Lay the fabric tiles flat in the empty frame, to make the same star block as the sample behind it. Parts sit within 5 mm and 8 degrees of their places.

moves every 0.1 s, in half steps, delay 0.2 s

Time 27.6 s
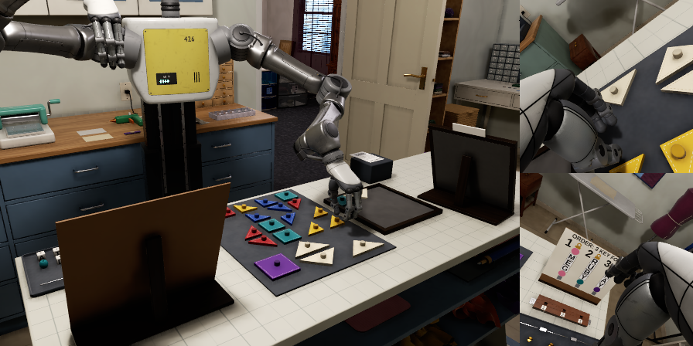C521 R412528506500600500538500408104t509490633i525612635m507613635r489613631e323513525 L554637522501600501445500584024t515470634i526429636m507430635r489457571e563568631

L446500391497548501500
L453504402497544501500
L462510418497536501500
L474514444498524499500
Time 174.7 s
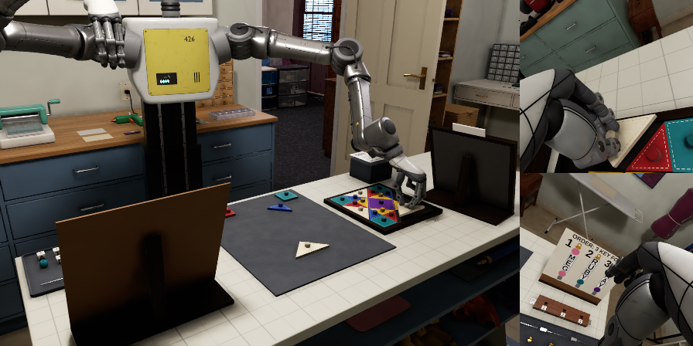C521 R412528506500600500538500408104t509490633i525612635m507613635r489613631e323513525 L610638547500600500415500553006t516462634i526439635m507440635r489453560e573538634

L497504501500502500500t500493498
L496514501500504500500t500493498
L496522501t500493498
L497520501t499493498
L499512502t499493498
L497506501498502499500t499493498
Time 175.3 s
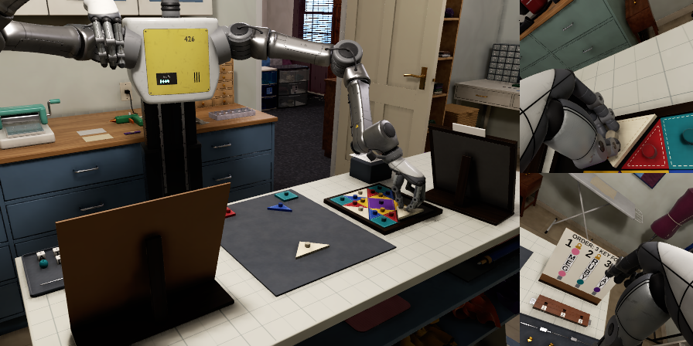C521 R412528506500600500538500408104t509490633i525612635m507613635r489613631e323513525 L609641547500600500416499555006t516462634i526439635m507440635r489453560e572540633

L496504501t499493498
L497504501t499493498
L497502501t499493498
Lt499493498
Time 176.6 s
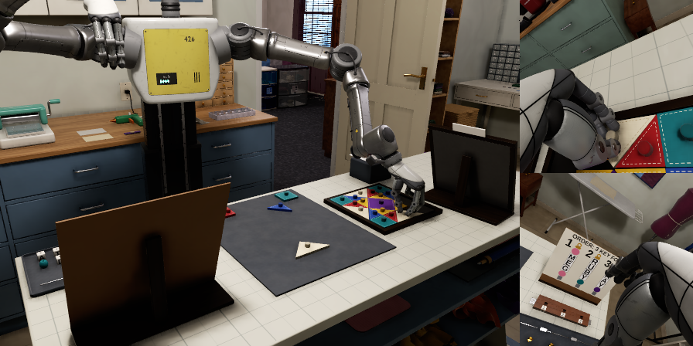C521 R412528506500600500538500408104t509490633i525612635m507613635r489613631e323513525 L610644547500600500417500556008t516464634i526439635m507440635r489453560e572543633

L497494501t499505500i500494500m500494500
L497492501t499506500i500492500m500491500r500502505
L497484501t499504500m500493500r500503507
L497474503r500503507
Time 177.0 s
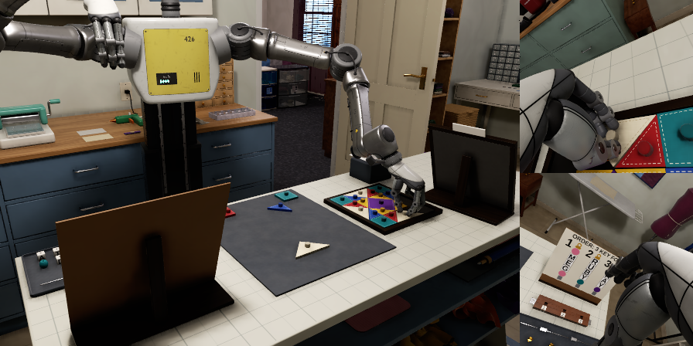C521 R412528506500600500538500408104t509490633i525612635m507613635r489613631e323513525 L609644547500600500417500555013t516466634i526436635m507436635r489453560e572542633

L490470505r500501506
L476474506500498500500
L450480509500496500500e504484501
L425484513500496500500r500500501
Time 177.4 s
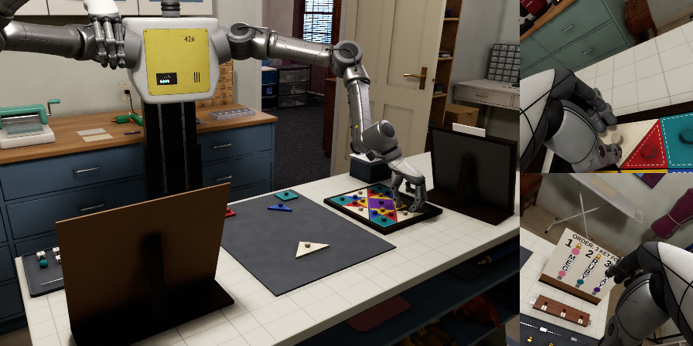C521 R412528506500600500538500408104t509490633i525612635m507613635r489613631e323513525 L609640547500600499417500556024t515470634i526429635m507430635r489457568e573539635

L402490517502494501500r500500501
L384496521502494501500
L377498523500494500500e499506497
L374500524500492500500e497510486
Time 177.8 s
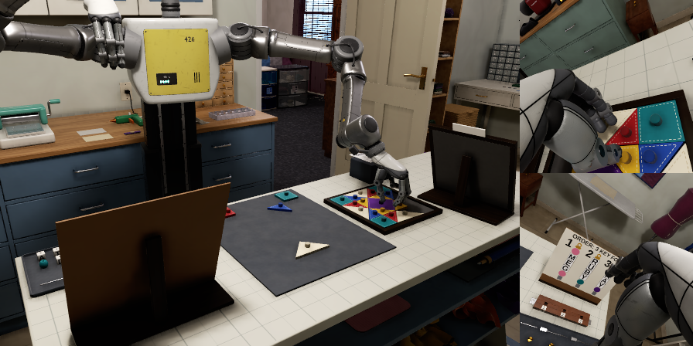C521 R412528506500600500538500408104t509490633i525612635m507613635r489613631e323514525 L594637549500600500415500552024t515470634i526429635m507430635r489457571e574536638

L372500523501492503500e494518476
L372500523501494503500
L370502523502494501500
L372502523502492501500e484538456
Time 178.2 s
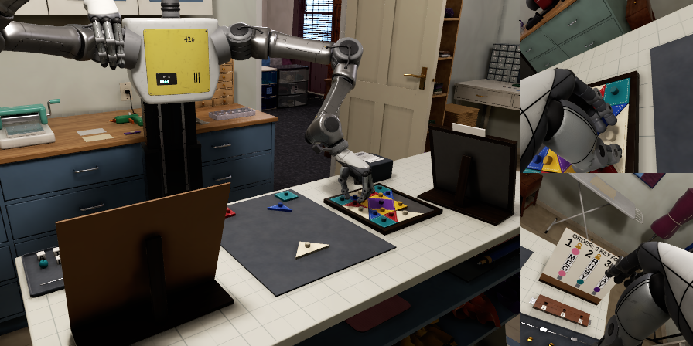C521 R412528506500600500538500408104t509490633i525612635m507613635r489613631e323514525 L567636554501600499412501548024t515470634i526429635m507430635r489456571e573538637

L372502523502492501500e479544447
L373502522502494501500e471552440
L379508522502494501500e466558441
L395514519502494501500e462560446
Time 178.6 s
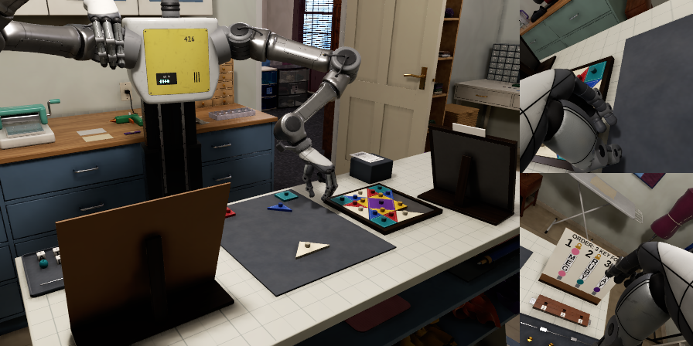C521 R412528506500600500538500408104t509490633i525612635m507613635r489613631e323513525 L540636559500600499410501543024t515470634i526429635m507430635r489456571e570547629

L420516515502496501500e466550458
L447516510502498501500e475534470
L470512506
hold
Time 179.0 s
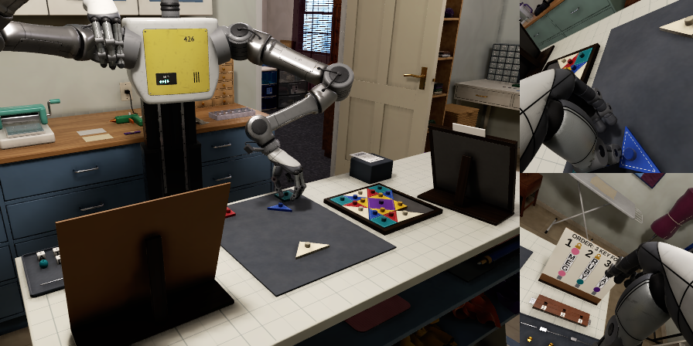C521 R412528506500600500538500408104t509490633i525612635m507613635r489613631e323513525 L518639563500600499408501539024t515470634i526429635m507430635r489456571e563559619

L497500503
hold
hold
hold
hold
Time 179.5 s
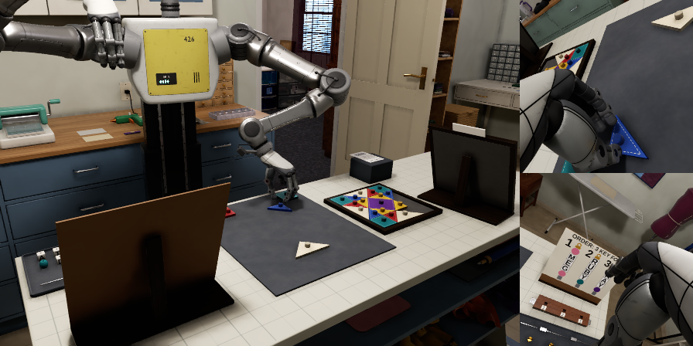C521 R412528506500600500538500408104t509490633i525612635m507613635r489613631e323513525 L514640563500600500408500539024t515470634i526429635m507430635r489456571e561561616

L503500503
hold
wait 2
L502512501t500497500i500504500m500503500
L503524499t501496500i500505500m500505500
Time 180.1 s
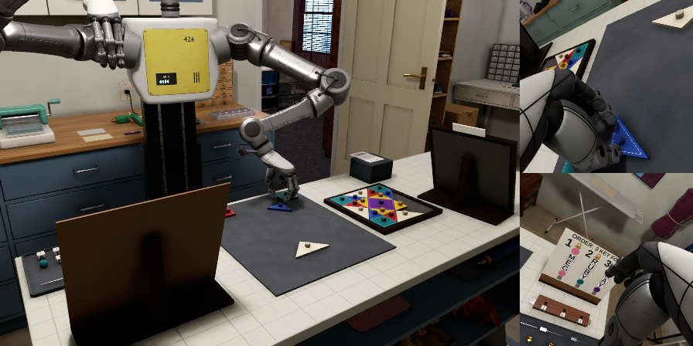C521 R412528506500600500538500408104t509490633i525612635m507613635r489613631e323514525 L514641563500600500408500539024t515470634i526429635m507430635r489456571e561561617

L503520499t501496500i500505500m500505500
L502510501t501496500i500506500m500505500
L499504502t501497500i500505500m500505500
Lt501497500i500506500m500505500
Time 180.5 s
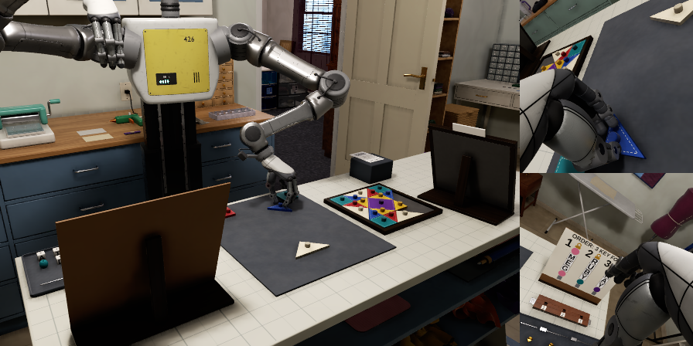C521 R412528506500600500538500408104t509490633i525612635m507613635r489613631e323514525 L514644563500600500408500539016t516466634i526434636m507434635r489456571e560563617

L499500502t501496500i500506500m500505500
Lt500499500i499501500m500505500
Lt500501500m500505500
Lt500496499i499504499m500502499
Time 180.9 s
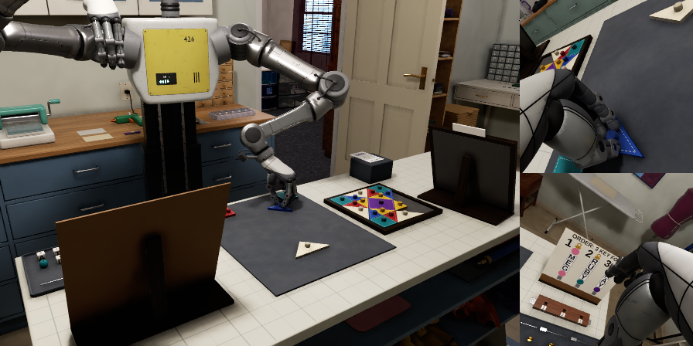C521 R412528506500600500538500408104t509490633i525612635m507613635r489613631e323513525 L514645563500600500408500539008t516464634i526439636m507439636r489456571e560564617

Lt501491498i499507498m500502498r500500497
Lt501489497
L499488502t501489497i499506498m499504498r500500497
L501472503t501490497r500500497
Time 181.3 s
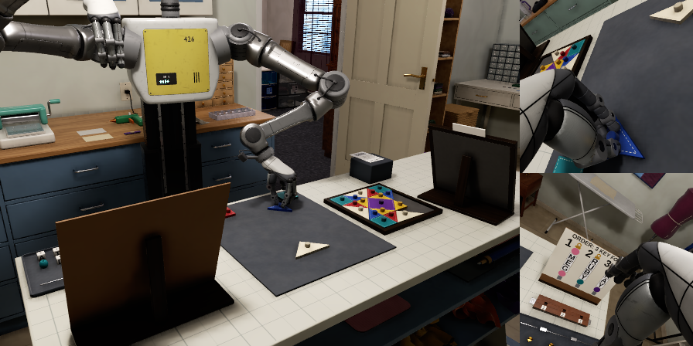C521 R412528506500600500538500408104t509490633i525612635m507613635r489613631e323514525 L515645563500600500408500539007t516464634i526440636m507441635r489456570e560564617

L516462502t501490497r500500497e517468506
L538460501t501490498i498507498m500503499r500500497e524454515
L566466499t501491498m500502499r500499497e531448533
L591476495t500491497r500499497e536444547
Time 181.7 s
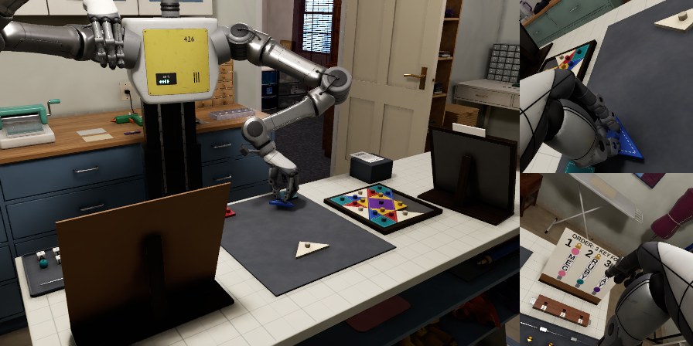C521 R412528506500600500538500408104t509490633i525612635m507613635r489613631e323514525 L517639563500600500408500539005t516463634i526440636m506442635r489456566e562560618

L613488494t500491497r500499497e534444557
L627496496t500491497r500499497e529446560
L634498496t500491497e524452558
L634498494t500491497r500499498e518458549
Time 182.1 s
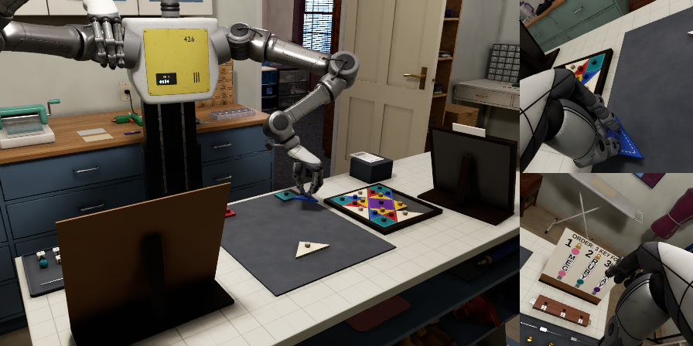C521 R412528506500600500538500408104t509490633i525612635m507613635r489613631e323514525 L538635561500600500408500539005t516463634i526440636m506442635r489455562e569549628

L634496494t500491497r500499499e513464541
L634496494498498499500t500491497e509468529
L634498494t500491497
L632498493t500491497
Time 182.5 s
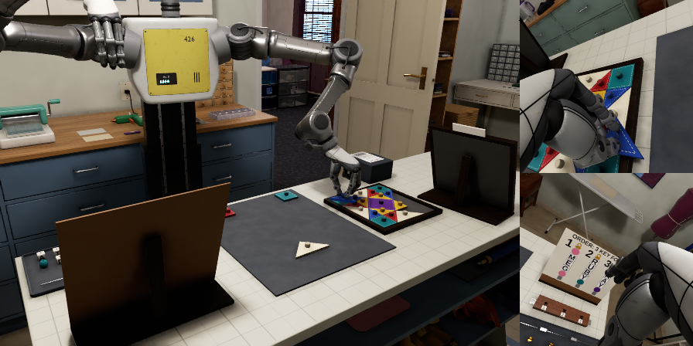C521 R412528506500600500538500408104t509490633i525612635m507613635r489613631e323514525 L568635560500600501408499539005t516463634i526440636m506442635r489454560e573539639

L634500494t500491498m500501499
L631500492t500491498e499502491
L615504495t500491498e497506484
L594508494t500491498e495514479
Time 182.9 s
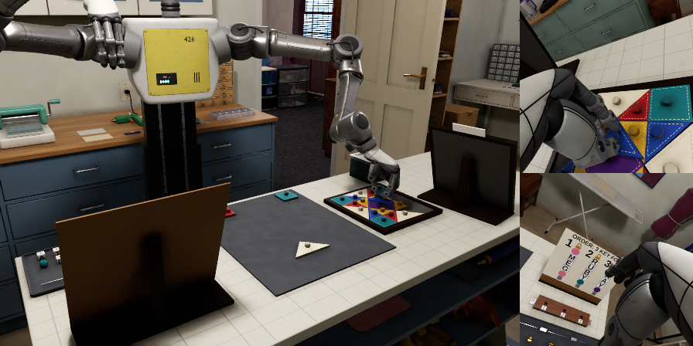C521 R412528506500600500538500408104t509490633i525612635m507613635r489613631e323514525 L597635558499600500408499538005t516463634i526440636m506442635r489454560e574535643

L565510496t499491498e495520479
L540510500t499491497e495518483
L517508500t499491497i498508497m500502500e496514488
Lt499491497e497506490
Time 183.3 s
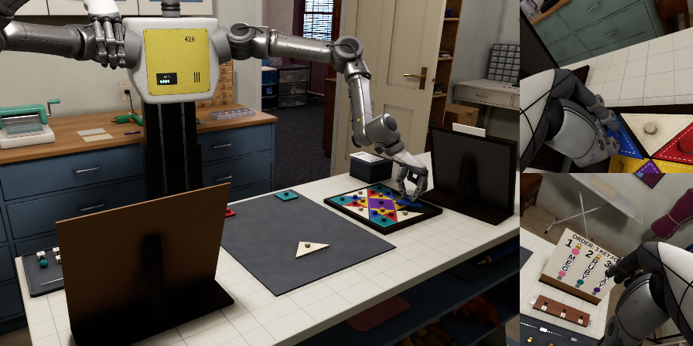C521 R412528506500600500538500408104t509490633i525612635m507613635r489613631e323513525 L616637557499600500408499538005t516463635i526440637m506442635r489454560e574536640

Lt499491498
Lt499491497
Lt499491497
Lt499491497
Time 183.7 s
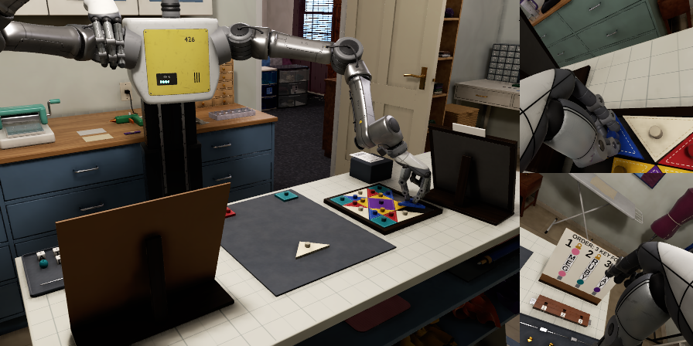C521 R412528506500600500538500408104t509490633i525612635m507613635r489613631e323514525 L617638557500600500408500538005t516463635i526440636m506442635r489454560e574538639

Lt499491497
L496496501t499491497m500501499
Lt499491497
Lt499491497
Lt499491498
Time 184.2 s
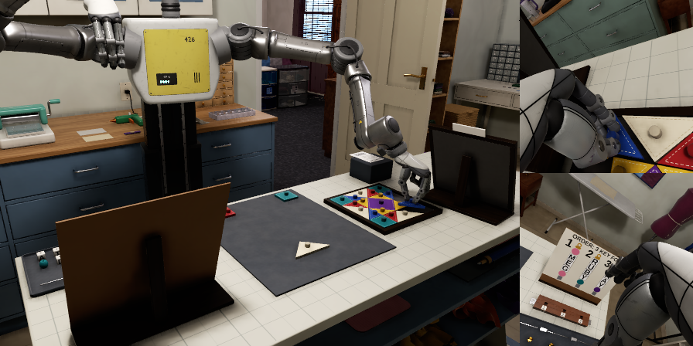C521 R412528506500600500538500408104t509490633i525612635m507613635r489613631e323514525 L617638557500600500408500538005t516463634i526440636m506442635r489454560e574538639

Lt498491498
L497504503t498491497
L497516503500496500500t498490497
L497522501t498490497
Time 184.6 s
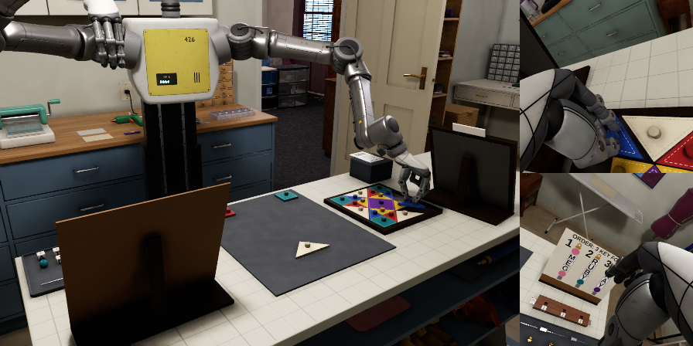C521 R412528506500600500538500408104t509490633i525612635m507613635r489613631e323514525 L617638556500600500408500538005t516463634i526440636m506442635r489454560e574538639

L498520499500498500500t498491497
L496514501t498491497
L494506500t498491497
L492504499t498491497m501500500
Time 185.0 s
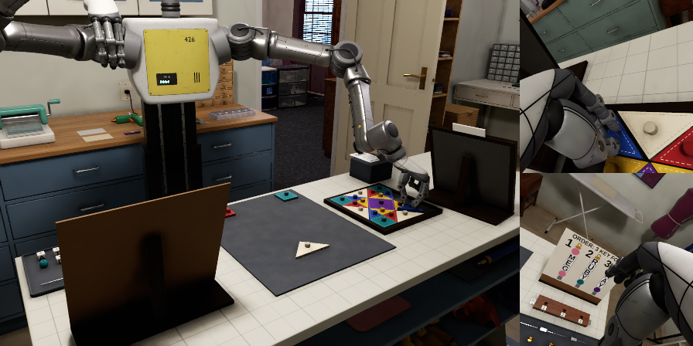C521 R412528506500600500538500408104t509490633i525612635m507613635r489613631e323514525 L617643556500600500407500536005t516463634i526440636m506442635r489454560e573541637

Lt498491497
L497502501t498491497
Lt498491497m500501500
Lt498490497
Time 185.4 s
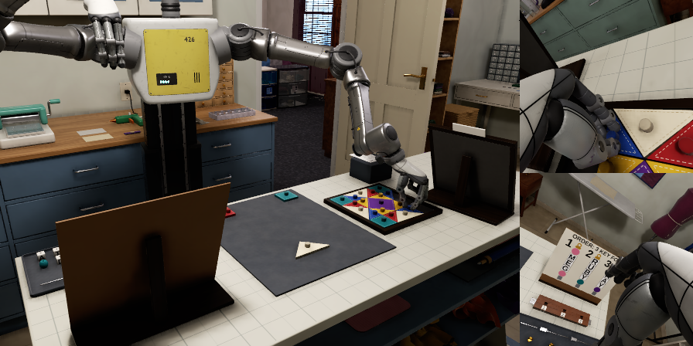C521 R412528506500600500538500408104t509490633i525612635m507613635r489613631e323514525 L616644556500600500407500536006t516463634i526440636m507442635r489454560e573542637

Lt498490497
Lt498490498
Lt499495499i499503499
L497498501t500500499i500499500m500499500
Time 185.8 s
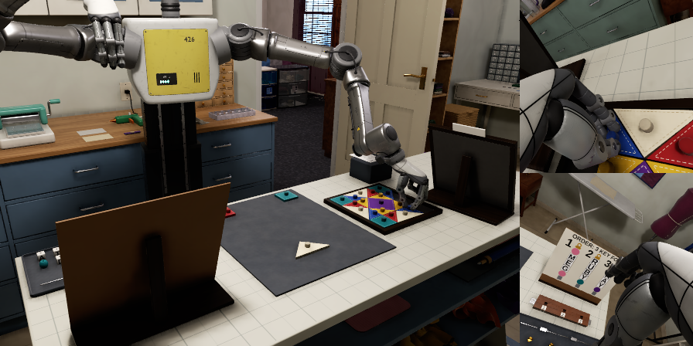C521 R412528506500600500538500408104t509490633i525612635m507613635r489613631e323514525 L616644556500600500407500536006t516463634i526441636m507442635r489454560e573542637

Lt500501500
Lm500499500
Lt500501500i500499500m500499500
Li500498500m500498500
L497494501t499505500i500494500m500494500r500500501
L497492501t499507500i501486500m500487500r500502505
